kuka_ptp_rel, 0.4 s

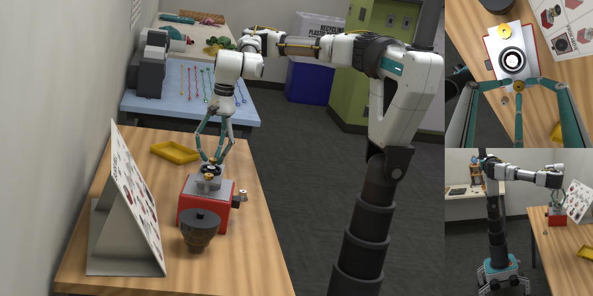R joints 83 45 -91 121 81 -88 139, 501 -132 177, 0 0 -100, 46 -89 0, 35, tips 0 -24 199, 21 12 200, -20 12 199. Torso joints 405. Base. Camera 923 1397 772, -26 -91 -33, -96 23 14

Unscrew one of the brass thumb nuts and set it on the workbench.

PTP_REL {A1 -0.21, A2 -0.14, A3 0.09, A4 -0.12, A5 -0.29, A6 -0.07, A7 2.81}
GRIP(34.4)
